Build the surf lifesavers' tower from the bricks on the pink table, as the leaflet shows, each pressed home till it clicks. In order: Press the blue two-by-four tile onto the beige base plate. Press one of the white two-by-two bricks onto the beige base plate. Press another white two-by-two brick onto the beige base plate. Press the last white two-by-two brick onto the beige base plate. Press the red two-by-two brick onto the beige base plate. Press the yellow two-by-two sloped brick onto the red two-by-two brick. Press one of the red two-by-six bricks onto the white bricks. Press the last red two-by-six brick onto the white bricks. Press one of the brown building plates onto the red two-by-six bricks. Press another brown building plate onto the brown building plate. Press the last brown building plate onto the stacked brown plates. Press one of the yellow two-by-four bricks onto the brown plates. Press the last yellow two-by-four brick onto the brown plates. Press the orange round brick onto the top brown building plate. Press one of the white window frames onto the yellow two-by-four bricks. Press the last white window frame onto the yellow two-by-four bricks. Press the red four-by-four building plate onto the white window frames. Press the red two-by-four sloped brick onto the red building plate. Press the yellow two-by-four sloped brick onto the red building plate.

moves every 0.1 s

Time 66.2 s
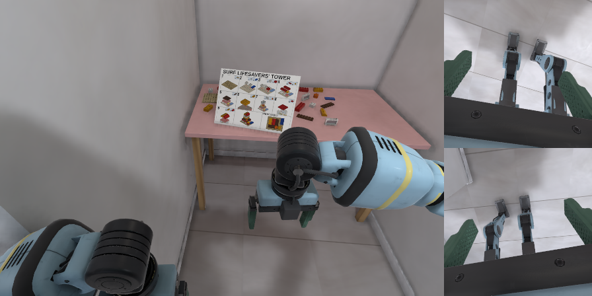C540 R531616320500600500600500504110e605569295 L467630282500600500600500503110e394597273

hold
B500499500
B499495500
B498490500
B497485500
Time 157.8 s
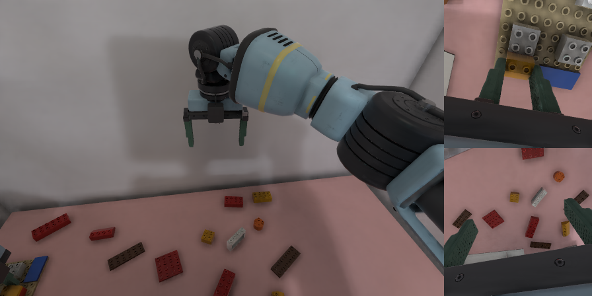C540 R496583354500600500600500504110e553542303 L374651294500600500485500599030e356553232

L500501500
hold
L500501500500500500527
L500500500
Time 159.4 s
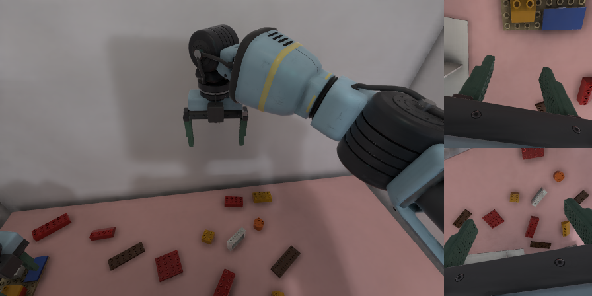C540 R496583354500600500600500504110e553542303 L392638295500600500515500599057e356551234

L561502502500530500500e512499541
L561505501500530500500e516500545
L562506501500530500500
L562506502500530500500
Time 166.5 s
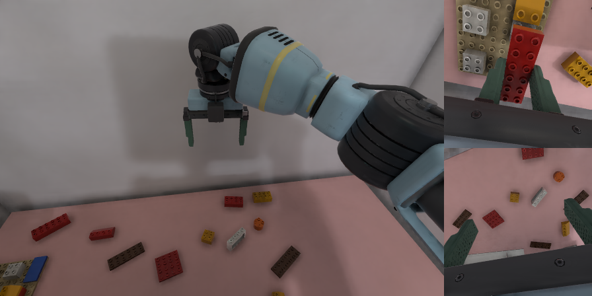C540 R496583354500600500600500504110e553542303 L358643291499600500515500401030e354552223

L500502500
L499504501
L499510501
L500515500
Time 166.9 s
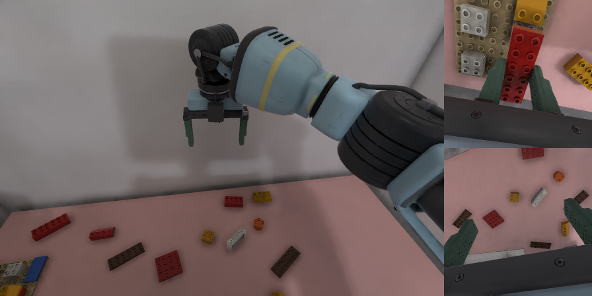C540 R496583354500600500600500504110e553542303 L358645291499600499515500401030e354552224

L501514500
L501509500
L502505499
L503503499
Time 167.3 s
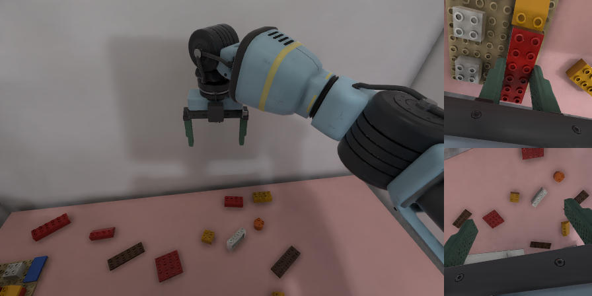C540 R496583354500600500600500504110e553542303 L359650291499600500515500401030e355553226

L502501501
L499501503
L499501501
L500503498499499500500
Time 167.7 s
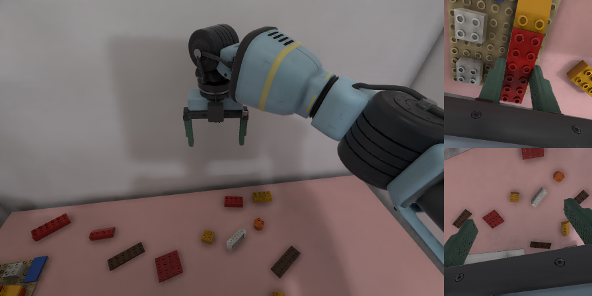C540 R496583354500600500600500504110e553542303 L359650291500600500516500401030e355553227

L501509497
L501516498
L500516498
hold
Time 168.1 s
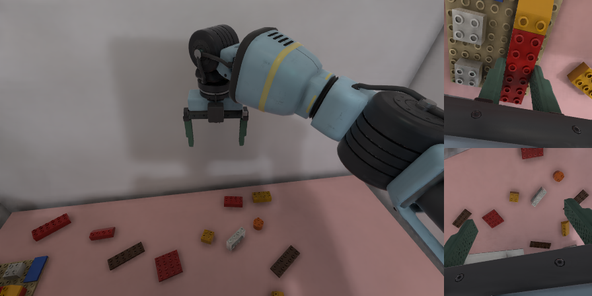C540 R496583354500600500600500504110e552542303 L358652292499600499516500401031e354553229

L500508497
L500503497
L500502497
hold
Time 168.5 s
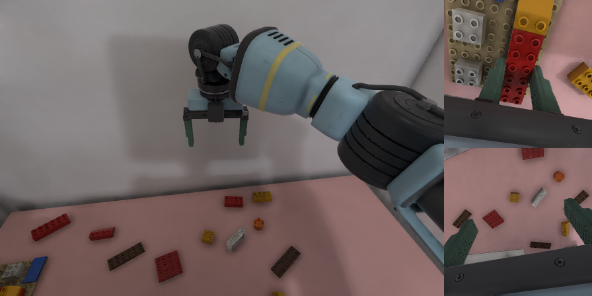C540 R496583353500600500600500504110e553542303 L359651291499600499516499401030e355553227

hold
hold
L500502499
L500501499500500499527
hold
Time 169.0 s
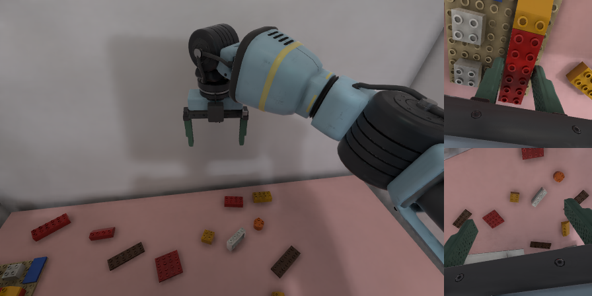C540 R496583353500600500600500504110e553542303 L359652290500600499516500401043e355553227

L500499500
L500495500
L501491501
L501485502
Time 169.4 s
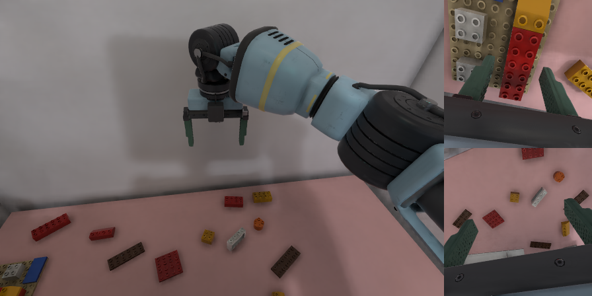C540 R496583354500600500600500504110e553542303 L359650291500600499516499401057e355553226

L501479506500498500500
L502477518500493500500
L505481533500489500500e503494525
L508490548500485500500
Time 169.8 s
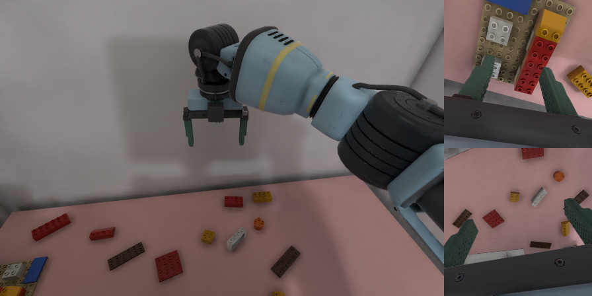C540 R496583353500600500600500504110e553542303 L360640301500600500528500404057e355551230

L509498558500481500500
L510507562500479500500
L510512563500479500500
L509514558501481500500
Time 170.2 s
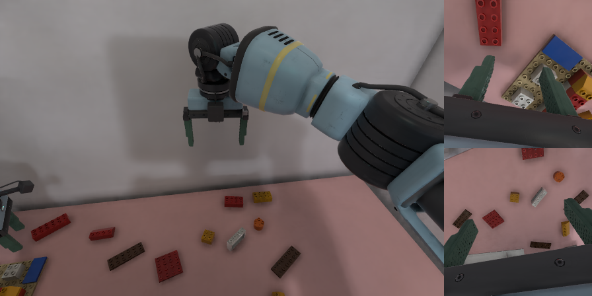C540 R496582353500600500600500504110e553542303 L364643324500600499552499415057e364553255

L508514550501484500500e534515549
L505512536501488500500
L503508523501492500500
L501505510
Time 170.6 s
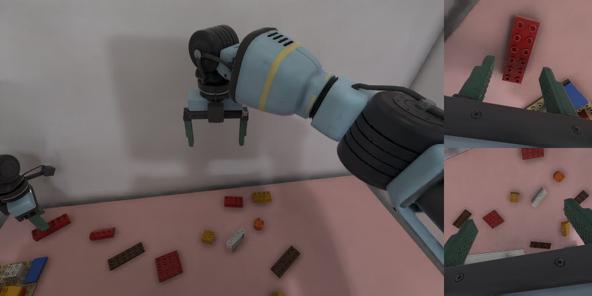C540 R496583354500600500600500504110e552542303 L367648341500600500568500426057e376559271

hold
hold
hold
L501506500499501500500
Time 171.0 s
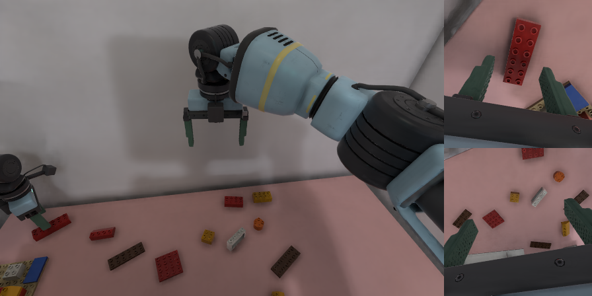C540 R496583354500600500600500504110e553542303 L367648341500600500567500426057e377560272

L502512500499502501500
L502518500
L501519500
L500517500
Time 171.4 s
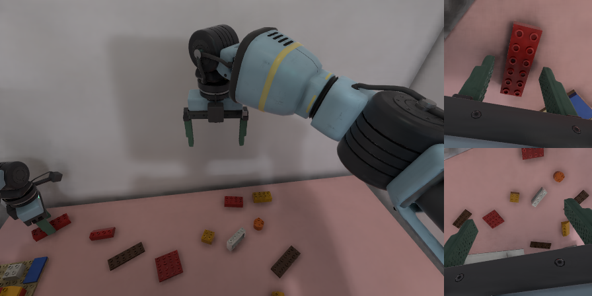C540 R496583354500600500600500504110e553542303 L368656341500600499566500425057e379564274

L500512500
hold
hold
L500500500
hold
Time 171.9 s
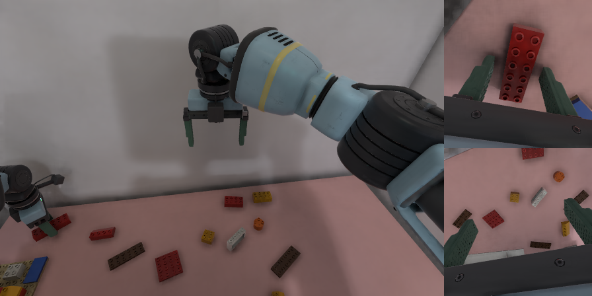C540 R496583354500600500600500504110e553542303 L368658341500600500566500425057e381566275

L500500500499500500460
L500500500499500500460
L500500500500500500460
L500500500500500500460
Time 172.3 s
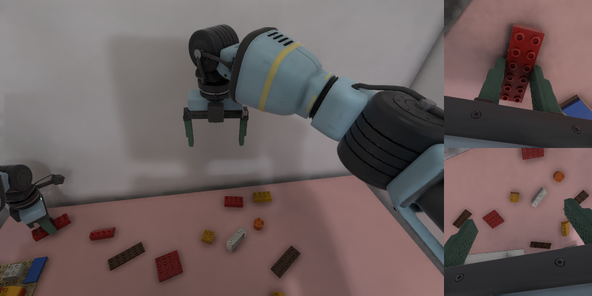C540 R496583354500600500600500504110e553542303 L368658341500600499566500425031e381566275

L500500500
hold
hold
L500497500
L500493499500501500500
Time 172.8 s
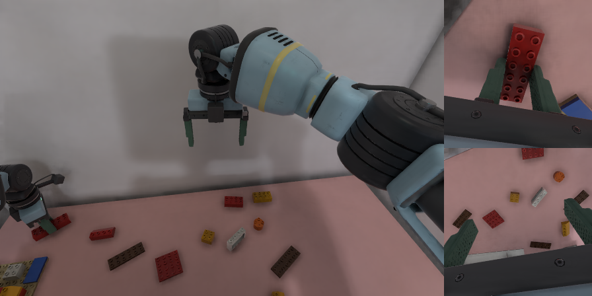C540 R496583354500600500600500504110e553542303 L368657341499600499566499425030e381566275

L498488494500503500500
L495484486500507500500
L491482473500512500500e472478473
L487483462500518499500e468477463
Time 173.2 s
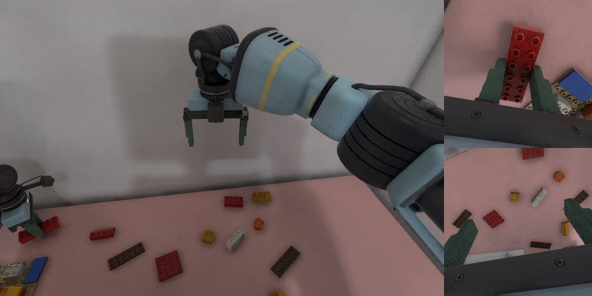C540 R496583354500600500600500504110e553542303 L366651335499600499558500419030e373560268

L484487452500522499500e467480456
L483491448499524499500e471486453
L484496452499522500500e477494456
L487500461499518500500
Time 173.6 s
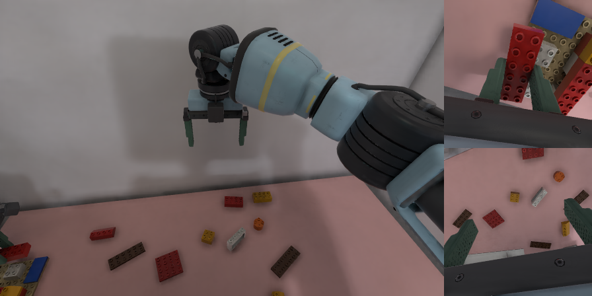C540 R496583354500600500600500504110e553542303 L358647313499600499525499403030e361553248

L491504473499513500500
L495504485500507500500
L498503494500503500500
L499501498
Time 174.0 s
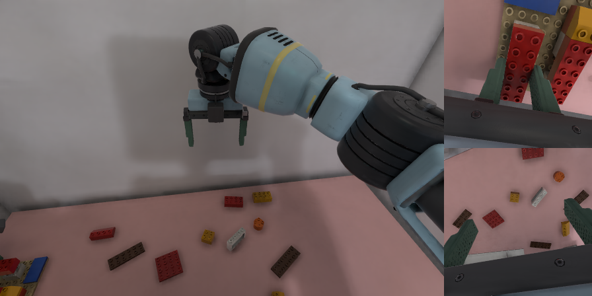C540 R496583354500600500600500504110e553542303 L356648307500600499515499401030e358553241

hold
hold
L500505500
L499509499
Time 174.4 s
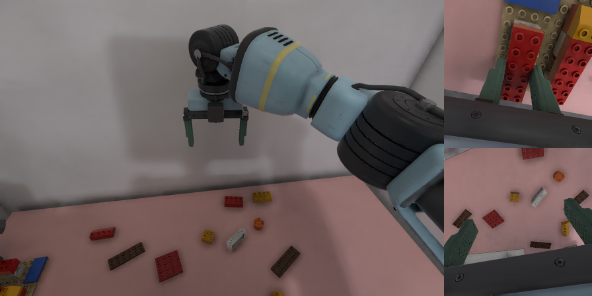C540 R496583354500600500600500504110e553542303 L356650307500600499516499401030e358554242

hold
L500501498
L501501500
L502502502
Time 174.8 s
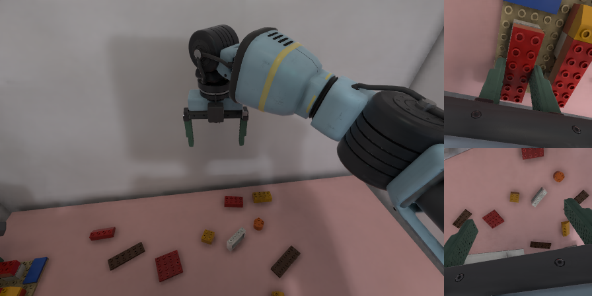C540 R496583354500600500600500504110e553542303 L356650306499600499516499401030e358554242

L500501503
L497500501
L498500499
L501502497
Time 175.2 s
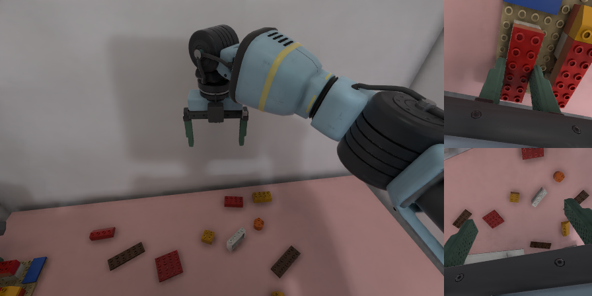C540 R496583354500600500600500504110e553542303 L355651307499600498516499401030e358554242

L502509497
L501516498
L501516498
hold
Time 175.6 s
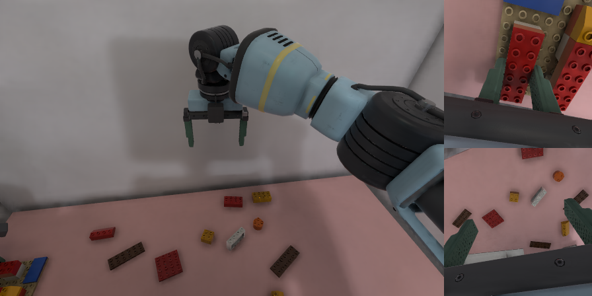C539 R496583354500600500600500504110e552543304 L355652307499600500516500401031e358555243

L501508497
L501503497
L501502498
L501502498
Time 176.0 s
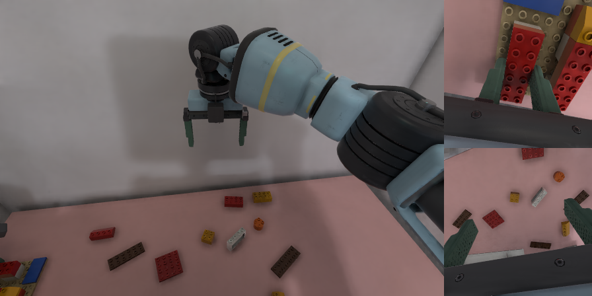C540 R496583354500600500600500504110e553542303 L356652306499600499516500401030e358555241

hold
hold
hold
L500501499499500499527
L500500499
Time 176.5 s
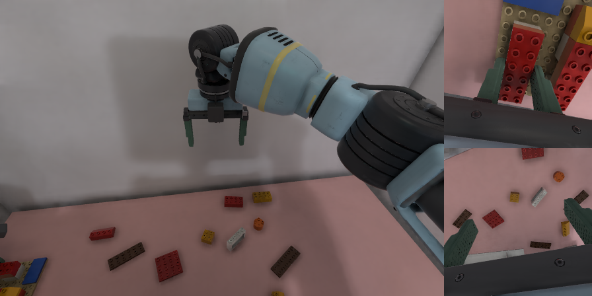C540 R496583354500600500600500504110e553542303 L356652306499600499516499401040e358555242

L501496500
L501492500
L503485500
L507479501500499500500
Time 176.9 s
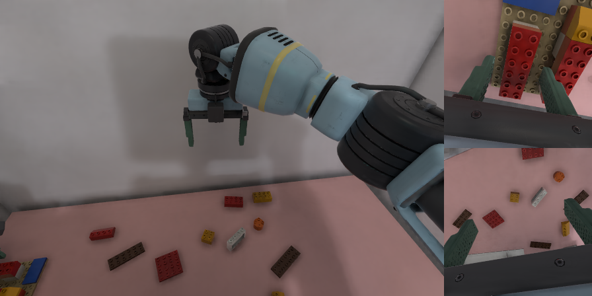C540 R496583354500600500600500504110e553542303 L356648306500600499516499401057e358554240

L518477503500497500500
L531480506500495500500e500492502
L546488509500492500500e503493511
L557497511500491500500e506497519
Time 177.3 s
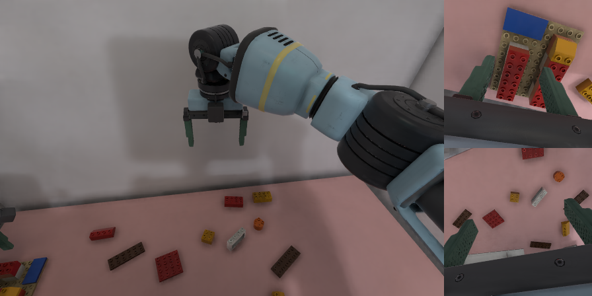C540 R496583354500600500600500504110e553542303 L369640308500600499523499403057e358551241

L562504511499491500500e510500528
L563508511499490500500e513502532
L563511511500490499500e516504535
L564513511501490499500e520505538
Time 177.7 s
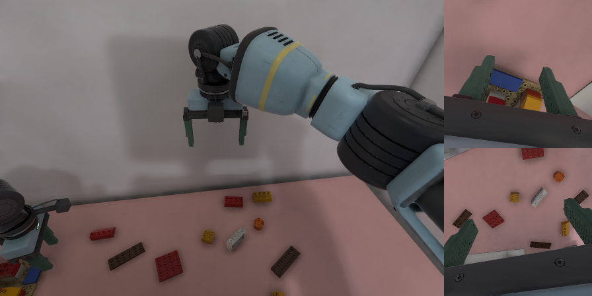C540 R496583354500600500600500504110e553542303 L392642313499600499535499406057e363551254

L563514511500490500500e524507540
L562513512500490500500e528508540
L557513511500490499500
L550512509501492499500
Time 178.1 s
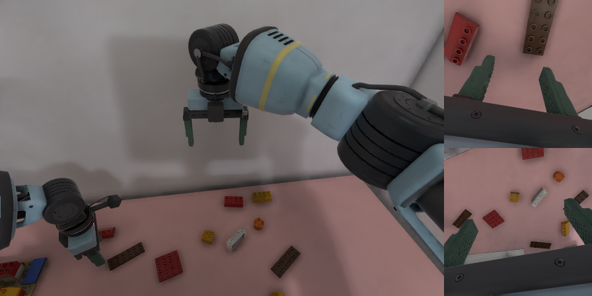C540 R496583354500600500600500504110e552542303 L421648318500600499550499413057e374555270

L536511506501494500500
L522508504500496500500
L510504502
hold
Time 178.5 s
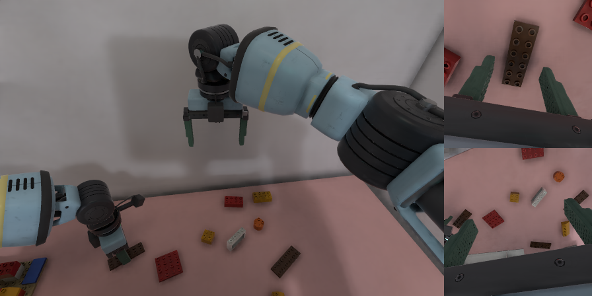C540 R496583354500600500600500504110e553542303 L433652319500600499555500417057e381558277

hold
L494500496
L487500492
L478500486501500499500e483494483
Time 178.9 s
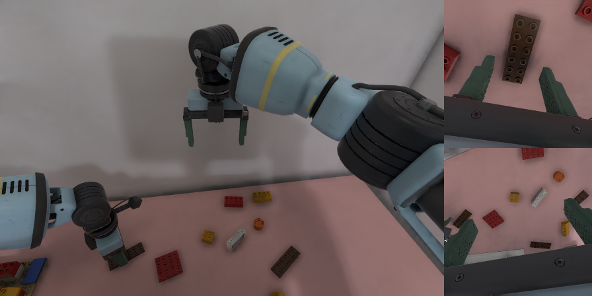C540 R496583354500600500600500504110e553542303 L430652318500600499555500417057e379558275

L473500483
L475500484
L483501487
L491500494
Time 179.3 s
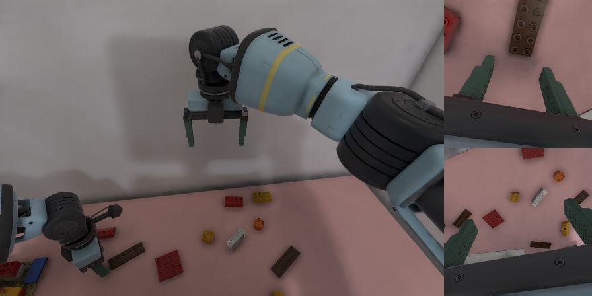C540 R496583354500600500600500504110e553542303 L421652312501600500555500417057e372556267

L497500498
hold
hold
L506500504
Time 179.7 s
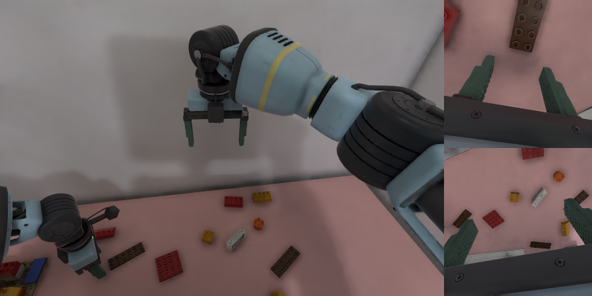C540 R496583354500600500600500504110e553542303 L420652311501600500555500417057e371556266

L514500509
L523500514
L528500517500500501500
L525500515
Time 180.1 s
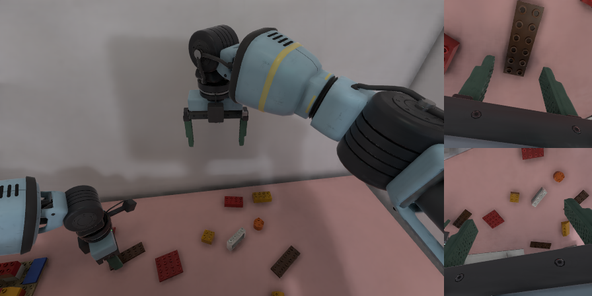C540 R496583354500600500600500504110e552542303 L430652317500600500555500416057e377558273

L518500511
L509500506
hold
hold
hold
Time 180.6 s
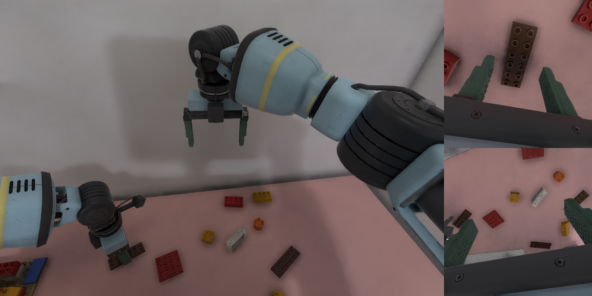C540 R496583354500600500600500504110e553542303 L433652320500600500555500417057e381559277

L494500495
L486500491e489495491
L476500486e483494484
L472499483e479496478
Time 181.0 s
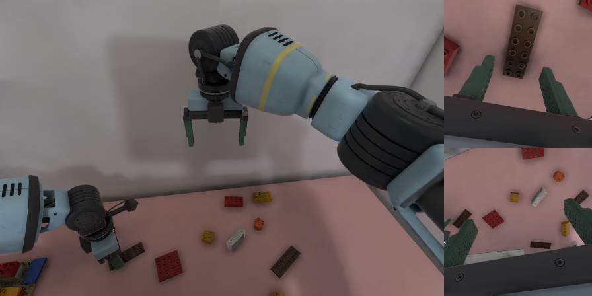C540 R496583354500600500600500504110e553542303 L427652316500600500555500416057e377557273

L474500485e482496480
L482501488
L491500494
hold
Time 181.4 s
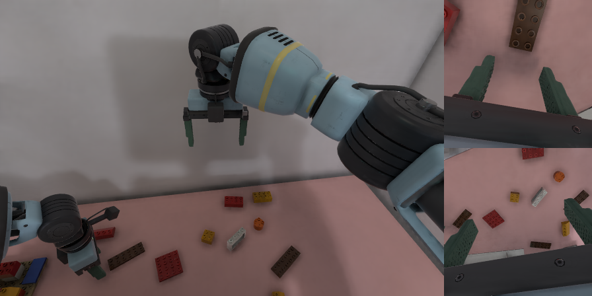C540 R496583354500600500600500504110e553542303 L419652311500600500555500417057e371556266

hold
L506500505
L514500509
L523500514
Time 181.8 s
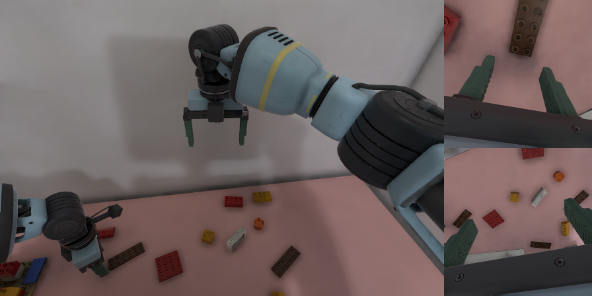C540 R496583354500600500600500504110e553542303 L422652313500600500555500417057e373556269

L528500517
L526500516
L519500511
L509500505
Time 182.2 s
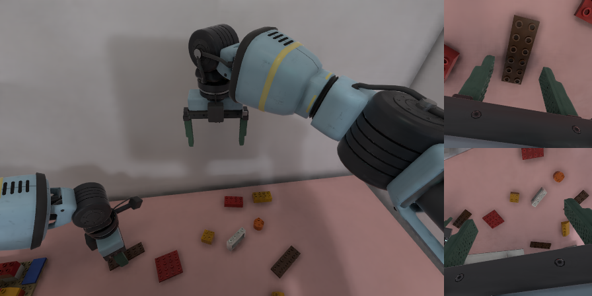C540 R496583354500600500600500504110e552542303 L431652318500600500555500417057e380558276

hold
L500500500
hold
hold
L500504501499501500500
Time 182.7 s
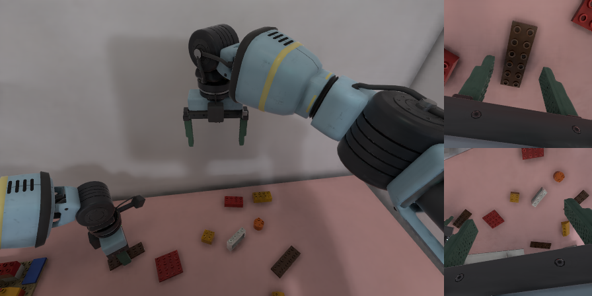C540 R496583354500600500600500504110e553542303 L433652319500600500555500416057e381558277

L499509502
L499513501499500500500
L499516500e506506504
L500514500
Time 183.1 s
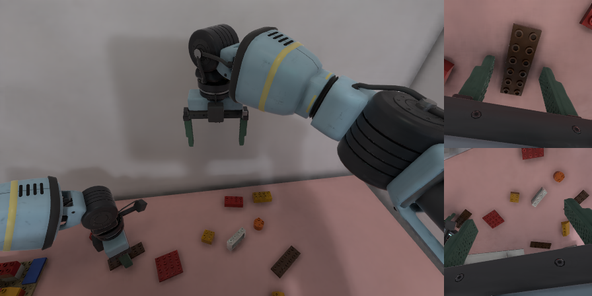C540 R496583354500600500600500504110e553542303 L433657320500600499555499416057e383561278

L501509501
L500504500
hold
hold
hold
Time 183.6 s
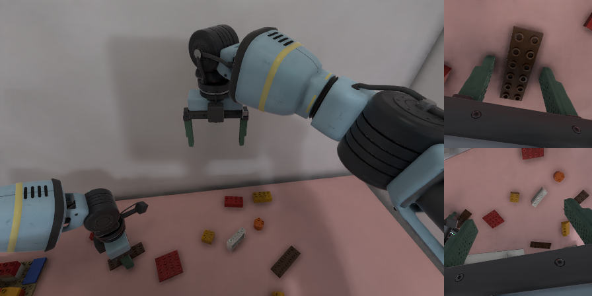C540 R496583354500600500600500504110e553542303 L433660320500600499555499416057e384562278

L500500500500500500460
L500500500500500500460
L500500500500500500460
L500500500500500500460
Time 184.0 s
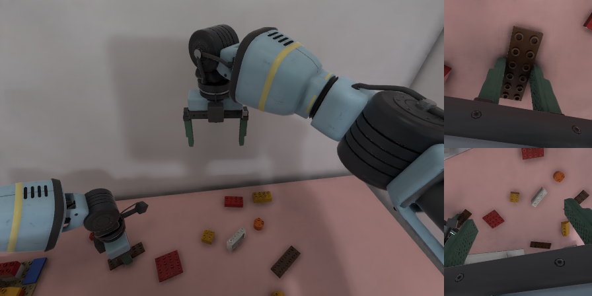C540 R496583354500600500600500504110e553542303 L433660320500600499555499416031e384562278

L500500500500500500469
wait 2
L500497500
L499493499
L493488498500497500500
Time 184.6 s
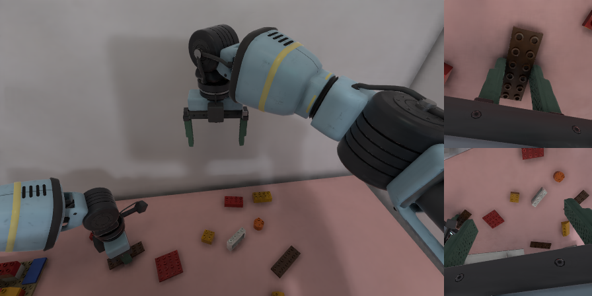C540 R496583354500600500600500504110e553542303 L433659320500600499555499416031e383561278

L485485496500494500500
L473484493500489500500
L461484489499485500500
L451485486499481500500e471487468
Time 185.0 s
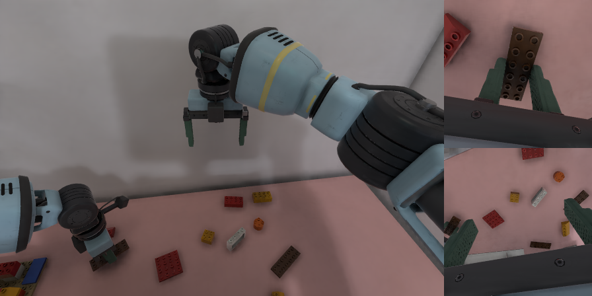C540 R496583354500600500600500504110e553542303 L422652317500600499567499426031e374557270

L447486486500479500500
L446487485500479500500
L445487485500479500500
L444489485500478501500
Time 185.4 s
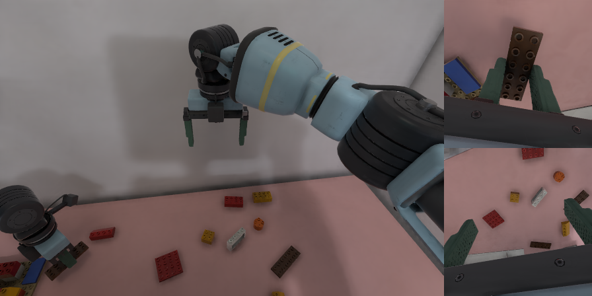C540 R496583354500600500600500504110e553542303 L399646311500600499586499450031e363553253

L444492485499478501500
L444495485499478500500
L444498485500478500500e490496470
L443500485500478501500e493497475
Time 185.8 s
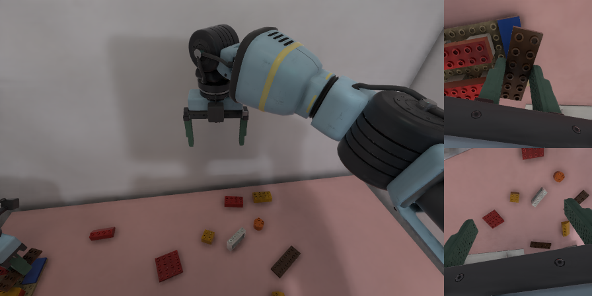C540 R496583354500600500600500504110e553542303 L375643304500600498598499481031e357552239

L445501485500478501500e495499479
L450503486500480501500
L459505489500484500500
L473505493500490500500
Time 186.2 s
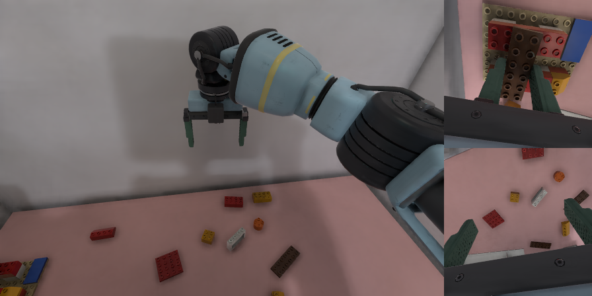C540 R496584354500600500600500504110e553543303 L354645299500600498600500510031e356553232

L485504496500494501500
L493502498
hold
hold
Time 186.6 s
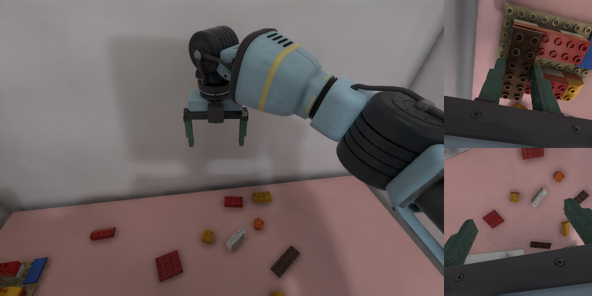C540 R496584354500600500600500504110e552543303 L349646298500600498599501515031e355553231

hold
L500505500
L500509500501499499500
L499507500
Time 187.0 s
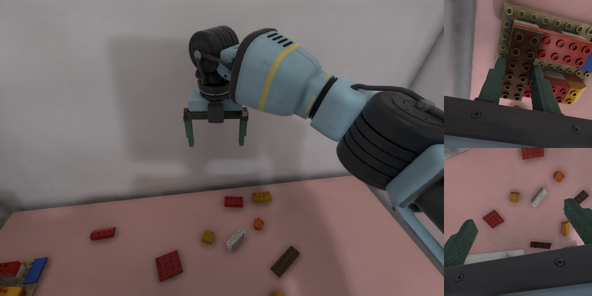C540 R496584354500600500600500504110e552543303 L349648297500600499599500516031e355553232

L498502500
L499501501
L501502502
L502501501
L502501498
